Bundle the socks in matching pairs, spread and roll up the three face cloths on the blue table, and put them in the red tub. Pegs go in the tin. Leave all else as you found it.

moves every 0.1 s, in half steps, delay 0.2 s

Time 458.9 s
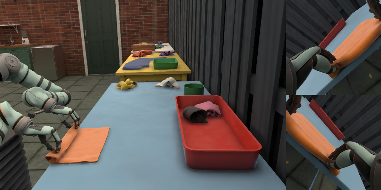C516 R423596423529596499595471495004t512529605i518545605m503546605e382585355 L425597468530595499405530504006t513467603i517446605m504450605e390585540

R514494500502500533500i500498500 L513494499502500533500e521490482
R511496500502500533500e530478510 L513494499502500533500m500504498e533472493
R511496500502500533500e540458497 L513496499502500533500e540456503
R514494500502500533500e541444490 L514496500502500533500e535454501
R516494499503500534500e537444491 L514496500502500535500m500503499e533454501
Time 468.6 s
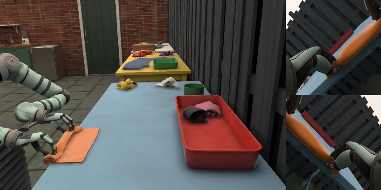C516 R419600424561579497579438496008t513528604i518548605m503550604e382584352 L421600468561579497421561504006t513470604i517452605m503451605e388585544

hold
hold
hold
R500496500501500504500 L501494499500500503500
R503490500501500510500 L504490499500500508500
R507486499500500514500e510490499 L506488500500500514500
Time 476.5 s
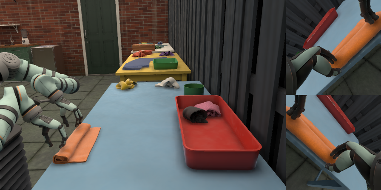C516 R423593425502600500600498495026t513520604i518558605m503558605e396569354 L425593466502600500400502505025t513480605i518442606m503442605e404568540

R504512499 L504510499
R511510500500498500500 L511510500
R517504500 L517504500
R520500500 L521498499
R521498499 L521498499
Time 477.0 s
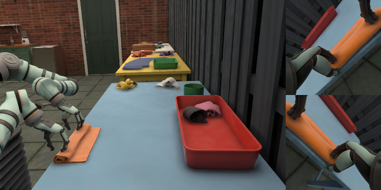C516 R425596425502600500600498496026t513520604i518558605m503558605e394572354 L427597466502600500400502505025t513480605i518442606m503442605e402571540

R521496499 L521498499e497508497
R521496499 L521496499
R521496499 L521496499
R521496499 L521496499
R521498499500500497500 L520496497500500497500
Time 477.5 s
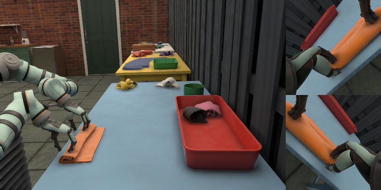C516 R431597425501600500600499496026t513520604i518558605m503558605e394572354 L433597466502600500400502505025t513480605i518442606m503442605e402571539

R520498500 L521498499
R520496500 L520498500499500499500
R517496500 L517496500
R514496500 L514496500
R508496500500500497500 L510496499
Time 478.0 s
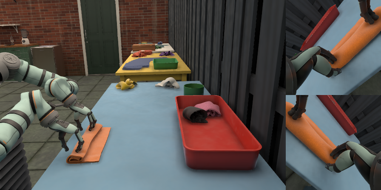C516 R438597424502600500600498496026t513520604i518558605m503558605e395571355 L440597465502600500400502505025t513480605i518442606m503442605e403571538

R506498500 L506496500500500497500
R503498500 L503496500
hold
hold
R497500500500502500500t500497500i500504500m500504500 L497502500t500502500i500498500m500498500
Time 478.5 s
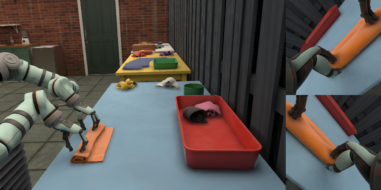C516 R441597424503600500600497496026t513520604i518558605m503558605e395571355 L443597465504600500400504505025t513480605i518442606m503442605e403570538

R496502501t500493500i500507500m500508500 L496504501t500507500i500493500m500493500
R492504500 L492506503t500507500i500493500m500493500
R486506500 L487506501i500494500
R479504501i500502500 L480504500i500496500m500497500
R475500503 L473500501
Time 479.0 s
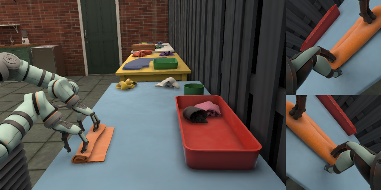C516 R440598424504600500600497495038t513514604i518564605m503565605e395571355 L442598465504600500400504505037t512485605i518436606m503436605e403571539

R472498503 L472500503
R472500500500500500500 L470500501500500500500
R472500500500500497500i499500500m501499500 L472498500
R472498503 L472498500500500497500i499502500m500501500
R472498503499500499500i499499500 L469500500
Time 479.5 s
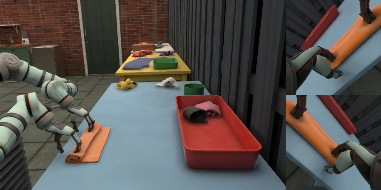C516 R433599425505600500600495495041t513513604i518566605m503566605e393573354 L435599466505600499400505505041t512487605i518432606m503433605e401573540

R470500501500500497500 L470500501500500497500i499502499m500502500
R470502501500500492500m500499501 L470502501500500492500i500502499
R470502501499500484500 L469504500500500486500
R470504501499500479500i501498500 L469504500500500480500i500502500
R470506501499500476500 L470504501500500475500i500502500
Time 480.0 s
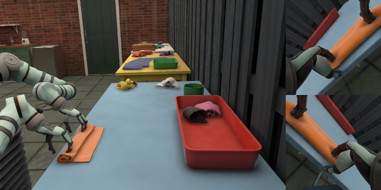C516 R426599425511599500599489495041t513513604i517567605m504566606e391576354 L428599466511599499401511505040t512487605i517434605m503434605e399576540

R473506501499500473500 L473506501499500473500e486516506
R477506500497502472500m499498499e487514499 L476506501499500473500e489510506
R482506501499502473500 L480506500500500472500i501501501e490508504
R484506501499500473500 L483506500500500472500
R483506500497500472500 L483506500499500473500m501501499
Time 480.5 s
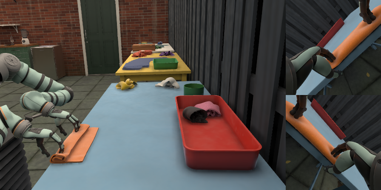C516 R420601425535594498594465495040t513513604i518566605m503566606e386582354 L422601466535594498406535504040t512487605i517434605m503434605e394581541

R483506500499500473500 L483506500499500473500
R486506500499500476500i500499501 L484506501499500476500
R489504500500500480500 L487504501500500480500
R490502501500500486500i499498500 L490502501500500486500m499500500
R492502500499500490500 L492500500499500490500m499500501
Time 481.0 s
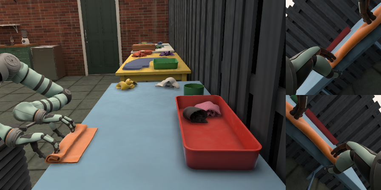C516 R417602426556583497582444496040t513513604i518566606m503565605e383585354 L419602467556583497418556504039t512487605i518435606m504435605e391584541

Rm501500500 Li499501499
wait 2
Li500499500
Rt500503501i501496500m500497500 Lt500497500i500502501m500503500
R500496500t500508501i501491500m500492500 L500496500t500492500i500508501m500509500
R503494500t500512500i500487500m500488500 L503494500t500488500i500512500m500513500
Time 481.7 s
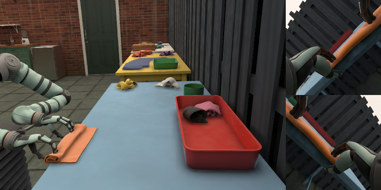C516 R416603426561579497579439496040t513513604i517565606m504566605e383585354 L418603467561579497421561504039t512487605i517435605m503435605e390585541

R503494500t500512500i500486500m500488500 L503494500t500488500i500514500m500513500
R503496500t500511499i500492499m500488499 L503494500t500489500i500507500m500506500
R503496500t500504500i500493499m500494500 L503494500t500496500i500507499m500506499
R503496500t500504500m500495500 L503494500m500502499
R504496499t500503499i500494499m500499499 L504494499t501496498i500508498m500504498e510490499
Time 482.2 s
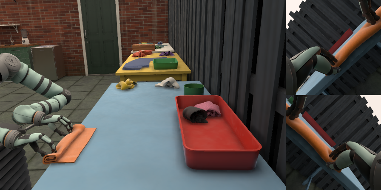C516 R417601426561579497579438496014t513527605i518553606m504553606e383585354 L419602467561579497421561504013t513473605i517447606m503448606e391584541

R506496500t501508497i499491497m500497498 L504494499t500498500i500502500m500502500
R506496500t501512496i499489497m500496498 L503496500t500497499i500502499m500501500
R504496499 L503496500t500494498i500504498m500501499
R504496499t500509497 L503494500t501490497i500506498m500503499
R506496500 L503494500
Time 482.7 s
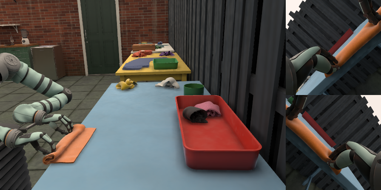C516 R418601426561579497579439496005t513530604i518547605m504548604e384584354 L420601466561579497421561504005t513470604i518452605m503452605e392583541

R506494500i500493497 L504494499
R504494499t500507498m500499500 L504494499i499505498
Ri500494498 Lt500496499i499504499
Rt500506498 Lt500498499i500503499m500501500
Lt500499500i500502499
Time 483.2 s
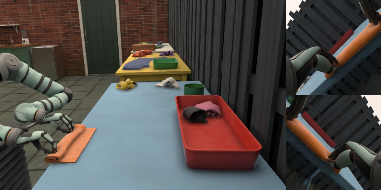C516 R419600426561579497579439496003t513531604i518546605m504547604e384583354 L421600466561579497421561504000t513466603i518453605m503453605e393582541

Rt500505499i499495498m500499500 Lt501500500
Rt500504499 Li500501500m501500500
Ri499496498 Lt501500500
Rt500503499i499496499 Lt500501500m500499500
Rt500502500i500497499m499500500 Li500499500
L497496500i500499500
R497498500t500497500i500502500m500505500 L496496501t500505501i500495501m500495501
R494496500500500503500t500489501i500512501m500512501 L493494501501500501500t500513501i500487501m500488501
R492494500t500484500i500518500m500516500 L492492500501500504500t500517500i500482500m500484500
R490490501500498506500t500486500i500516499m500513500 L492490500500500506500t500514500i500485500m500486500
R492486500500498511500 L492486500501500510500
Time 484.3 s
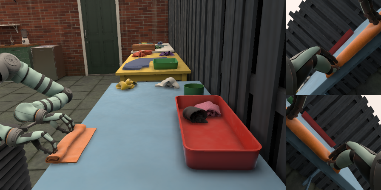C516 R418600425560580497580440496017t513525605i518553606m503555605e384584354 L420599467560580497420560504018t513476605i518446606m504445606e392583541

R494484500501500516500 L494482500501500516500i500497500m500497500
R503488500501500516500 L507486499500500514500
R508494500500500511500 L518494499500500511500t500501500e517484503
R508498500500500508500 L517498500500500508500e517482503
R506500500500500506500 L511500500500500506500
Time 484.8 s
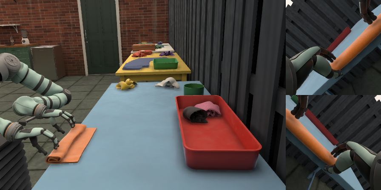C516 R417597426551586498586449496039t513514604i518565605m503565605e383585354 L420597466552586498415552504039t513486605i518435605m503435605e391584541

R501506501 L503506500500500503500
R499512501 L497512500
R497514500 L497514500
R499514499e506490494 L500514500
R499512499 L500512500
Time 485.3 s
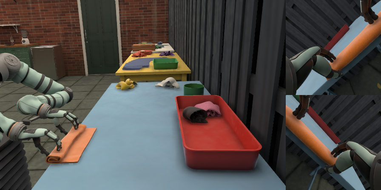C516 R419599426547588498588453496040t513513604i518566605m503565605e383585354 L422599466547588498412547504040t513487605i518435605m503435605e393582542

R497508500 L497508500
R497504500 L497504500
hold
Ri500498501
hold
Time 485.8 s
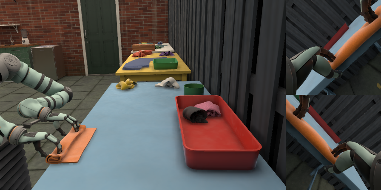C516 R419602426548588498588452496041t513513604i518567605m503567605e384584354 L422602466548588498412548504041t513487605i518434605m503434605e393582542

hold
R497502500501500499500 L496500499500500500500i500502500
R496504499501500496500m501498501 L493502499500500494500
R493504499500500492500 L489504500500500492500
R489504500499500487500i499497499 L483504500500500489500
R487506501499500487500m500496499 L482506501499500487500m500503499
R489506500500500489500i499496499 L483506500499500487500i500503499e499502499
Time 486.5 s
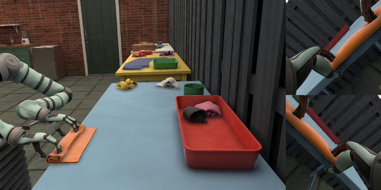C516 R418602425552586498586448496042t513513604i518567606m504568606e383584353 L422602466551586498414552504042t513487605i518433606m503433606e392583542

R492506500500500489500 L486504500500500489500m500504499
R492504500i500496500m500496499 L489502500500500492500
R494502500500500497500 Li499503500m500504500
Rm499495499
Li500503500
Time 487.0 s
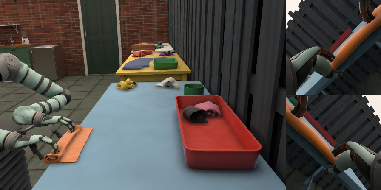C516 R416603426561579497579439496041t513513604i517567605m504567605e382586354 L418603467561579497421561504041t513487605i518434605m503433605e390584541

Ri500496500 Li500503500
Rt500503500i500495500 Lt500497500i500504500m500504500
R500500500t500508500i500491500m500499500 L500500500t500492500i500508500m500509500
R501498499t500512500i500488500m501500500 L503498500t500488500i500512500m500512500
R503498500t500511500i500500499 L503498500t500489500i500512500m500504500
R503498500t500511500i500502499 L503498500t500489500i500513500m500498499
